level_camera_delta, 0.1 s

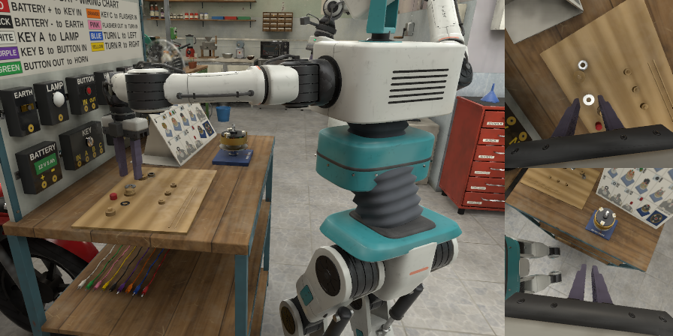R 185 175 1247, -29 96 -5, -19 0 98, 14. L -351 393 973, 1 100 0, 90 -1 -43, 44. Base. Camera 1264, 0 36 93, 100 -1 0

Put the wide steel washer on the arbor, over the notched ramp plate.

R500500500 L495513495500499501500 B500500500
